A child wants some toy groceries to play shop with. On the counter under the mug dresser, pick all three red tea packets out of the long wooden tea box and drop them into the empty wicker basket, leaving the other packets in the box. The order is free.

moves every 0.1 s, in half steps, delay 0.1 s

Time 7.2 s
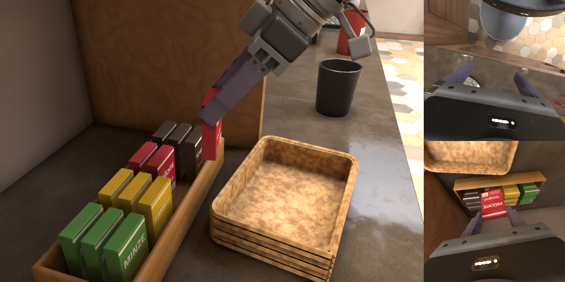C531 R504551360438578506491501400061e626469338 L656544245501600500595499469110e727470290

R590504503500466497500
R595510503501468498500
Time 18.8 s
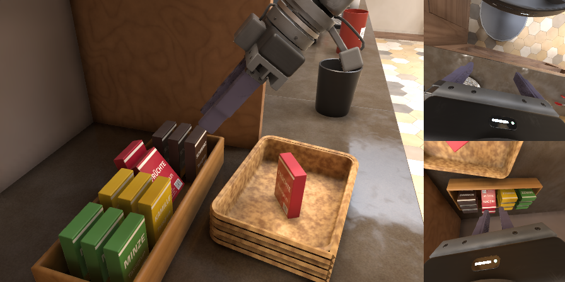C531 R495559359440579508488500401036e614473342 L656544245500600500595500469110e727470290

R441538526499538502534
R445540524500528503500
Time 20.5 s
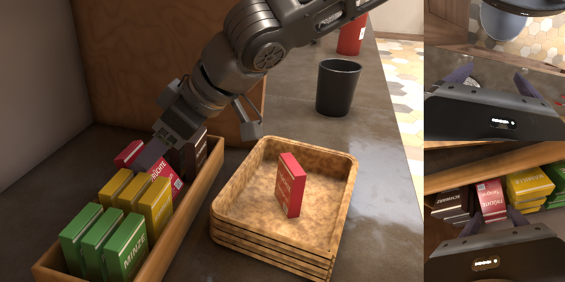C531 R473580367442579520468500405070e590491355 L656544245500600500595500469110e728470290

hold
R502496501500498500497
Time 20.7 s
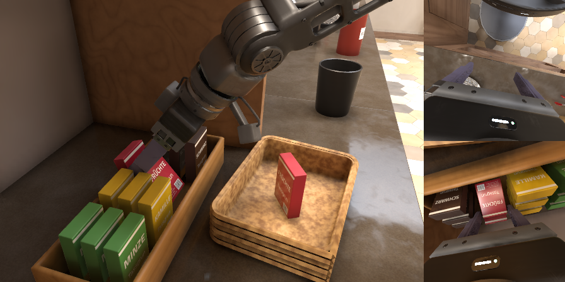C531 R473580367441579520468500405070e590491354 L656544245500600500595500469110e728470290

R502498501
R502498501500500500500
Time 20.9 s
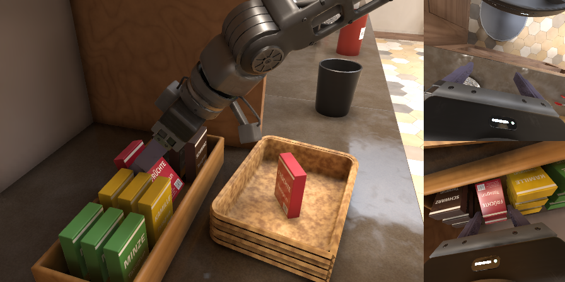C531 R473580368441579520469500405070e590491355 L656544245501600500595500469110e728470290

R503498500
R503498500500500500497
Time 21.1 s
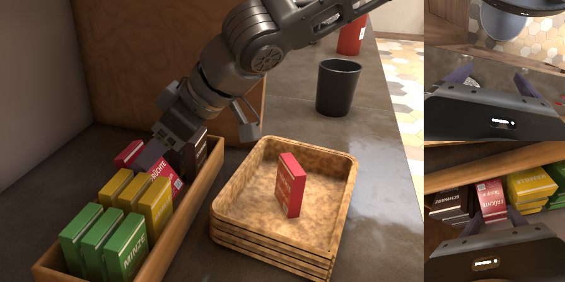C531 R473580368441579520469500405067e590491355 L656544245501600500595500469110e728470290

hold
R502498501500500500497
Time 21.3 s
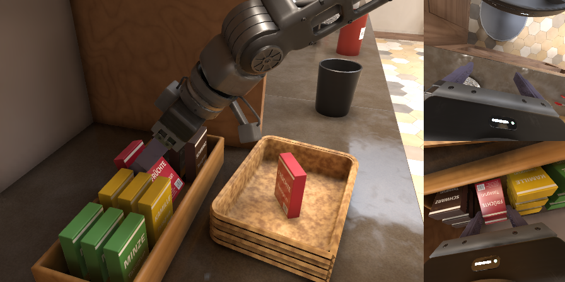C531 R473580367442579520469500405064e590491355 L656544245501600500595500469110e728470290

hold
R503498500500500500497
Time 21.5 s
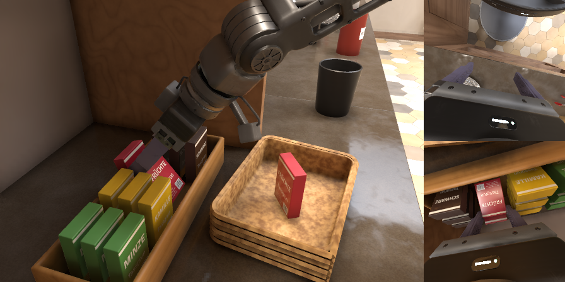C531 R473580368442579520469501405061e590491355 L656544245501600500595500469110e728470290

hold
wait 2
R504472501
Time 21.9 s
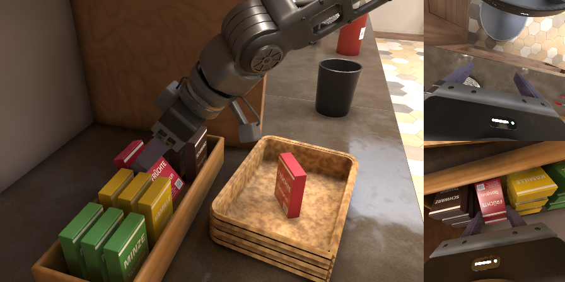C531 R473580367442579520469501405061e590491355 L656544245501600500595500469110e728470290

R508444499
R518422496
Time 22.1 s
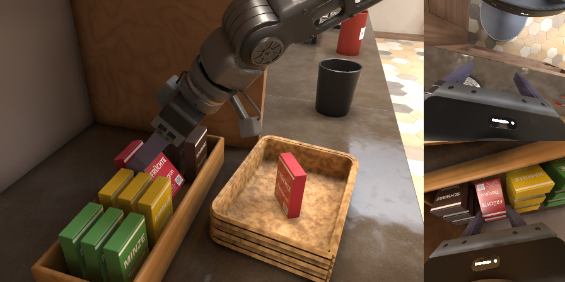C531 R473574367442579520469501405061e592488354 L656544245501600500595499469110e728470290

R532414491
R558434483500506500500
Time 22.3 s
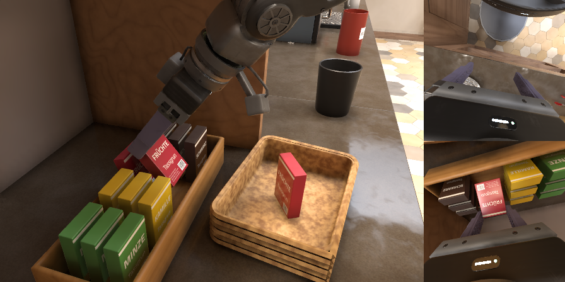C531 R477565366441579520469501405061e597484352 L656544245501600500595499469110e728470290

R582460474500510500500
R592480471499514502500
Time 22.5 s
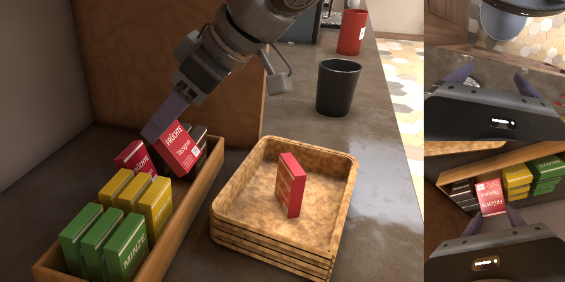C531 R485560364442578522465500406061e605478347 L656544245501600500595499469110e728470290

R596492472498516499500
R596502472498514499500e567470447
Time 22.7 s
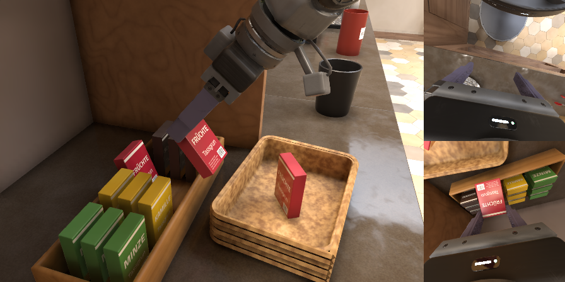C531 R496559360443578525460500409061e613473342 L656544245501600500595499469110e728470290

R589508474498512499500
R562524484
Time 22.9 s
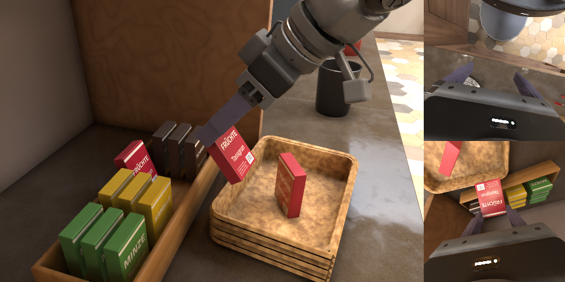C531 R506560358444578527455500410061e620471336 L656544245501600500595499469110e727470290

R530534490
R511526498
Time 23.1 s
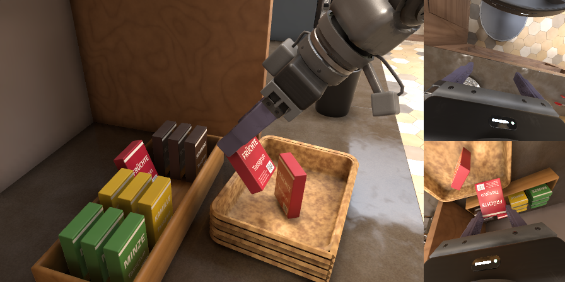C531 R509564356444578528455499411061e621470335 L656544245501600500595500469110e727470290

hold
R503498500500502500500
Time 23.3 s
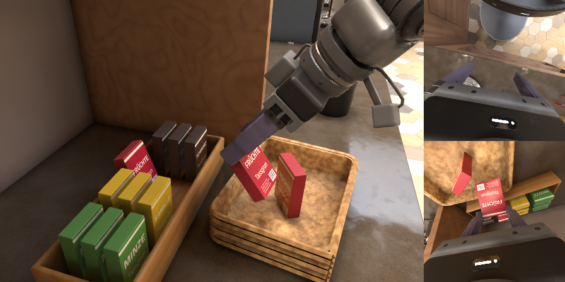C531 R509565356445579528455500411061e621470335 L656544245501600500595499469110e727470290

hold
hold
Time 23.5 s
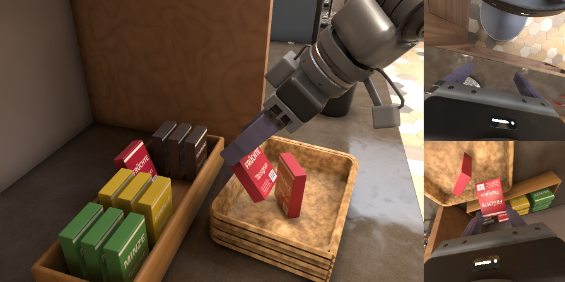C531 R509565356445579528454500411061e621471335 L656544245500600500595500469110e727470290

R500518503
R500540503e477506518
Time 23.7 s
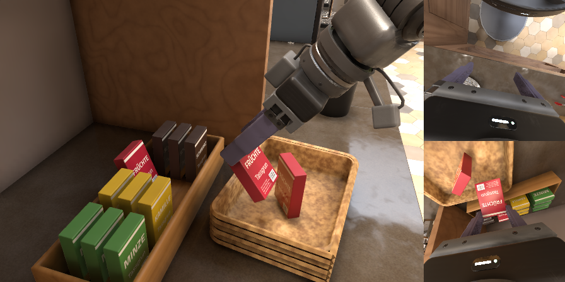C531 R509567356445579528454500411061e620471335 L656544245500600500595500469110e727470290

R500552503e470510527
R499556504
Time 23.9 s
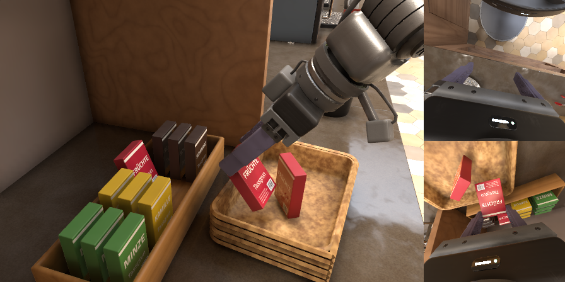C531 R509573357445579528454500411061e617472338 L656544245500600500595500469110e727470290

R499544502500498500500
R502526501500498500513
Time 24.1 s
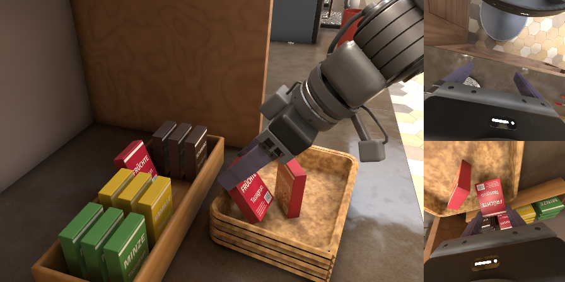C531 R508579357445579528454500411061e613473340 L656544245500600500595500469110e727470290

R503510500
hold
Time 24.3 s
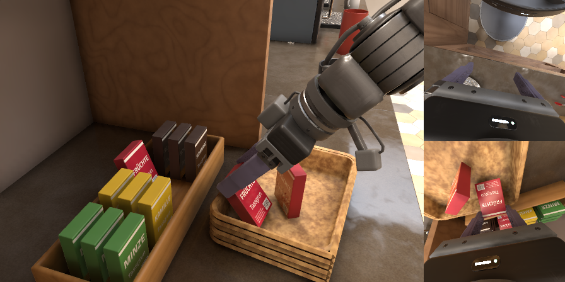C531 R508580357445579528455500411062e612474341 L656544245500600500595500469110e728470290

hold
hold
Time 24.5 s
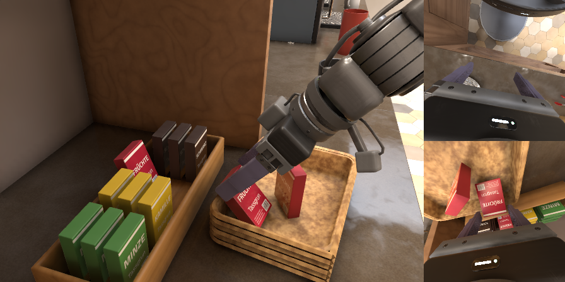C531 R509580357445579528455500411074e612474341 L656544245500600500595500469110e728470290

hold
hold
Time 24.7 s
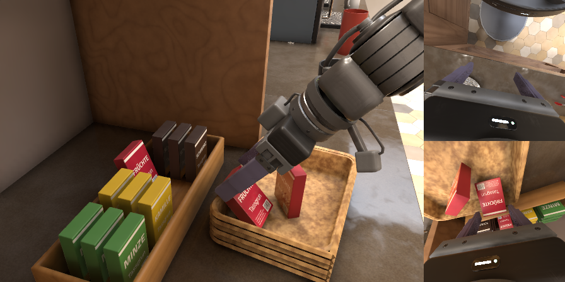C531 R508580357445579528455500411074e612474341 L656544245501600500595500469110e728470290

hold
R504472501
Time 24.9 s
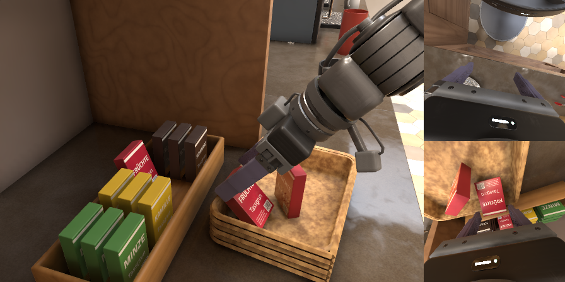C531 R508580357445579528455500411074e612474341 L656544245501600500595500469110e728470290

R500446503500500500495
R475436506500498500500
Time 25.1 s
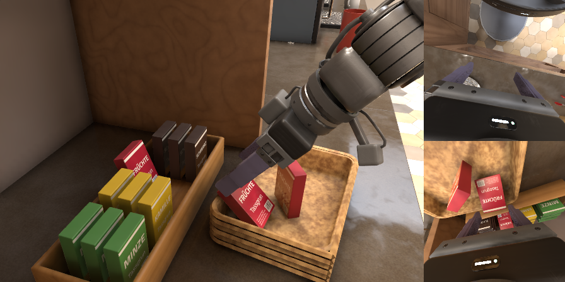C531 R508574357445579528455500411074e615472339 L656544245501600500595500469110e727470290

R445442517501494498500
R422464527500488497500
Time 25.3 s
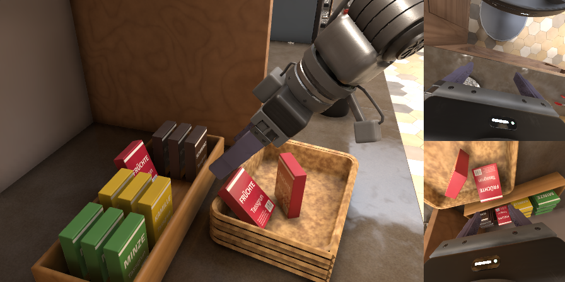C531 R502568359445579527457501410069e614473341 L656544245500600500595500469110e727470290

R409484532498484499500
R403492533498484499500
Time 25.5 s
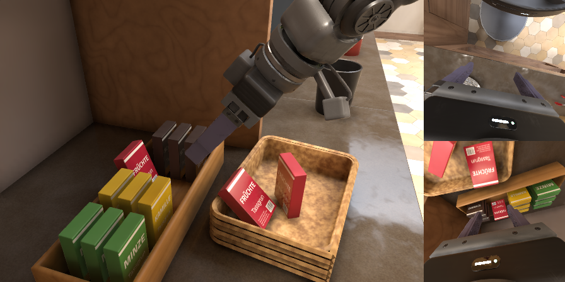C531 R492566362445580523462500407069e607477346 L656544245500600500595500469110e727470290

R407496531500486497500
R425508527500492500500
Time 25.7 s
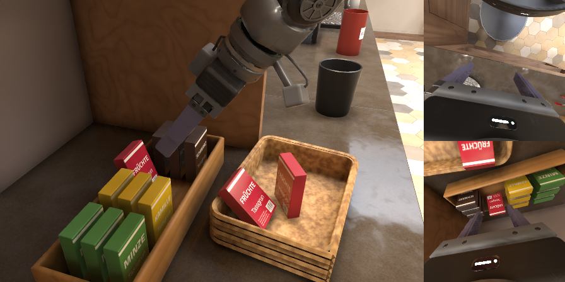C531 R481566365445581519467500406069e599482351 L656544245500600500595500469110e728470290

R447516521
R472512511
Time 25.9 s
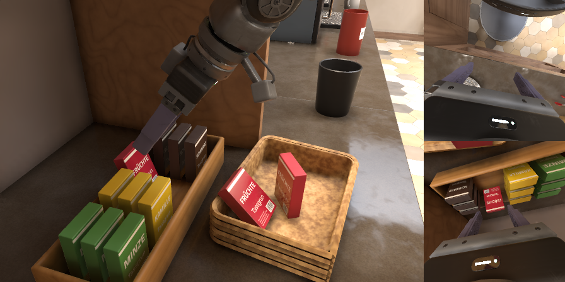C531 R475568368445581519468500405069e593487354 L656544245500600500595500469110e728470290

R491506506
hold
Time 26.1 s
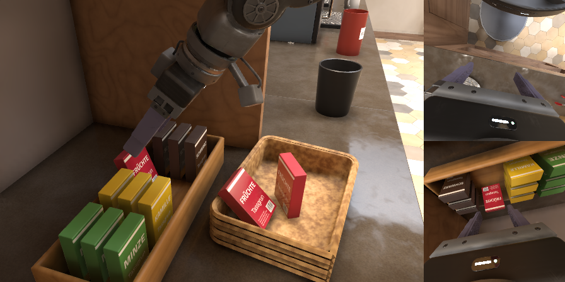C531 R473569368444581519468500405069e592488354 L656544245500600500595500469110e728470290

hold
hold
R494508501500498500500
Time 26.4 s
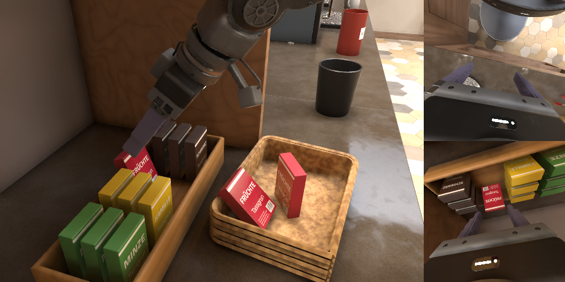C531 R473569368444581519468500405069e592488354 L656544245500600500595500469110e728470290

R487520500
R481532506
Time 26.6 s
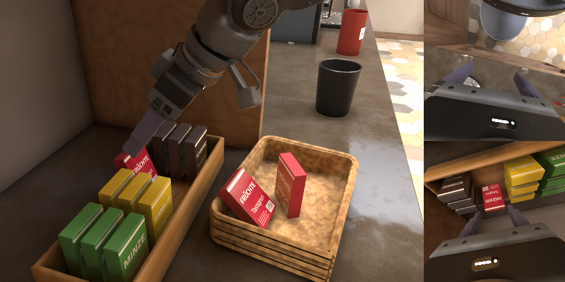C531 R472571368444581518469500405069e590490355 L656544245500600500595500469110e728470290

R476536509
R478532509
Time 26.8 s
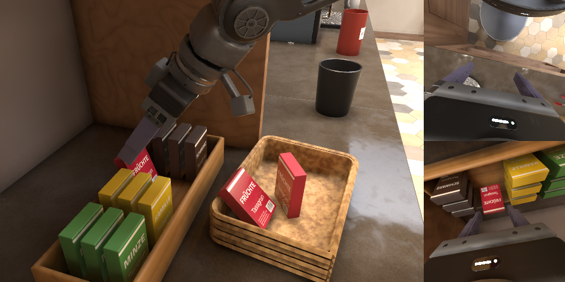C531 R469575369444581518469500405069e587494356 L656544245500600500595500469110e728470290

R486522505
R495508504
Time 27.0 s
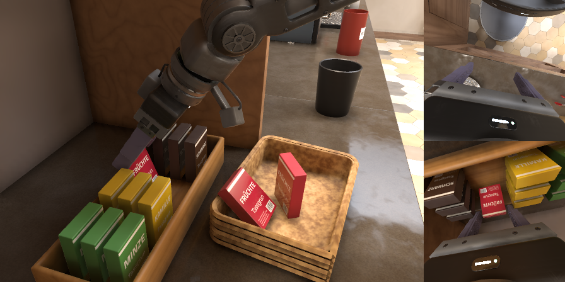C531 R467579370444581518469500405069e585496357 L656544245500600500595500469110e728470290

hold
hold
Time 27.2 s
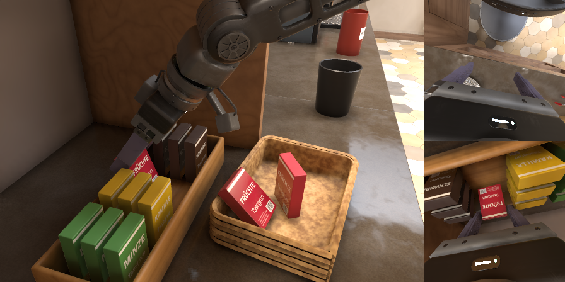C531 R466579370444581518469500405069e585497357 L656544245500600500595500469110e728470290

R503498500500500500497
hold
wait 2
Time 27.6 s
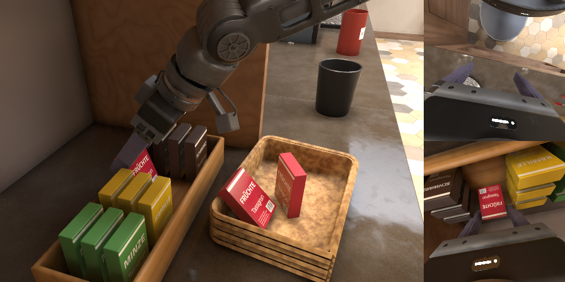C531 R466580370444581518469500405069e585497357 L656544245501600500595500469110e728470290

hold
R502496501500500500497
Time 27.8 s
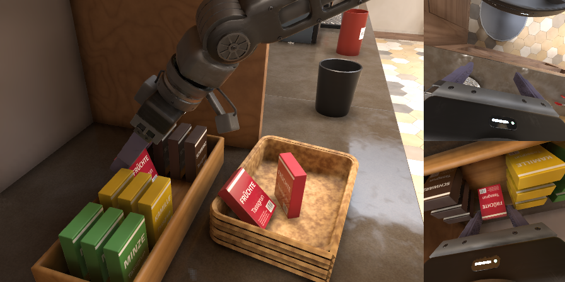C531 R466580370444581518469500405066e585497357 L656544245501600500595500469110e728470290

hold
R504498501500500500497
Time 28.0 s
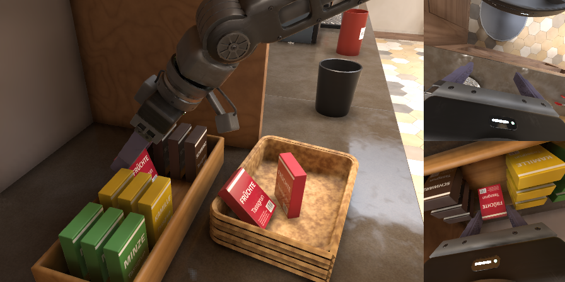C531 R466579370444581518469500405063e585497357 L656544245501600500595500469110e728470290

hold
R502498501500500500497
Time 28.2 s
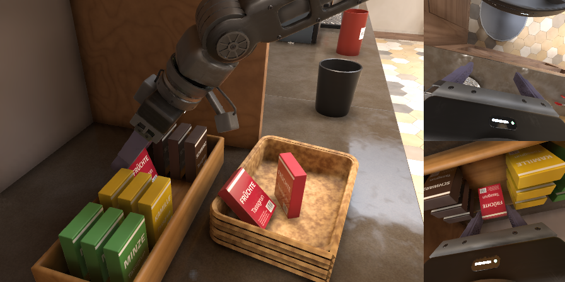C531 R466579370444581518469500405062e585496356 L656544245501600500595500469110e728470290

R502498501
hold
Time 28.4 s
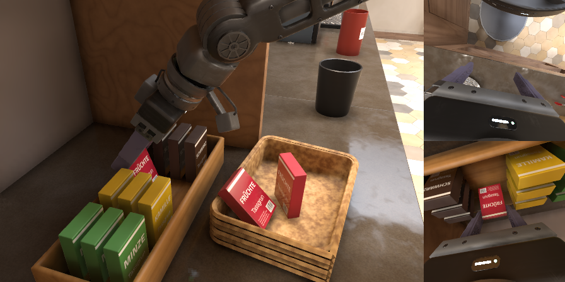C531 R466579370444581518469500405061e585497357 L656544245501600500595500469110e728470290

hold
hold
R510472497501500506500
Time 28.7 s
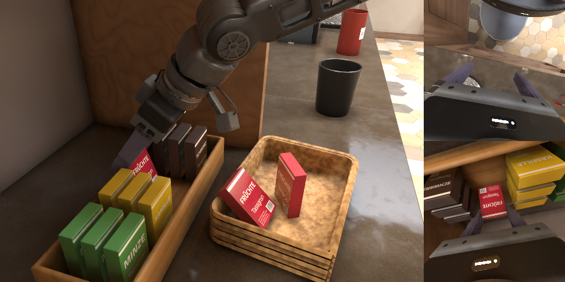C531 R466579370444581518469500405061e585497357 L656544245501600500595500469110e728470290

R519442494503500510500
R529418492505500514500
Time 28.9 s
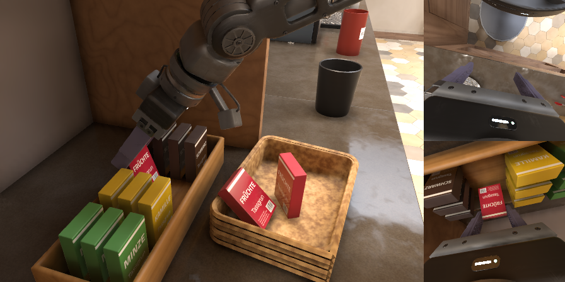C531 R467575369442579519469500405061e586495356 L656544245501600500595499469110e728470290

R536408489504500518500
R552414484504496515500
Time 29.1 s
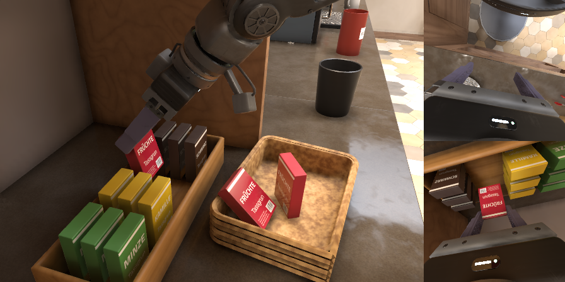C531 R471566368437575520469500405061e592488353 L656544245501600500595499469110e728470290

R571430478503492510500
R586452475501484506500
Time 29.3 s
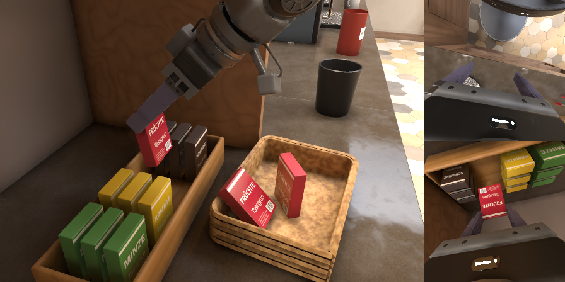C531 R477557366433571520471499404061e600481350 L656544245501600500595499469110e728470290

R594468478501480506500
R594480491501478506500
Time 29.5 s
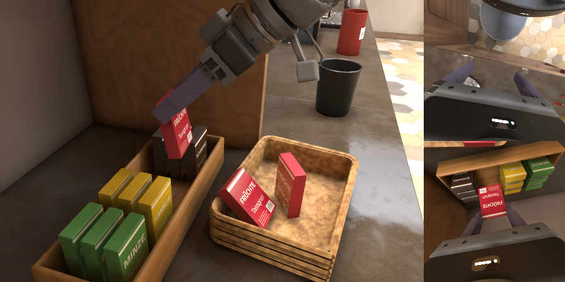C531 R487552364430570516477499403061e610475344 L656544245501600500595499469110e728470290

R590490503500476507500
R594496511500476507500e593486539
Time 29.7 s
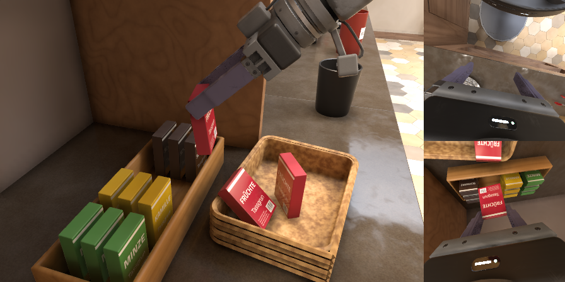C531 R500550363426567508488499401061e626470343 L656544245501600500595499469110e727470290

R601500515500474507500e603496562
R604500515501472508500
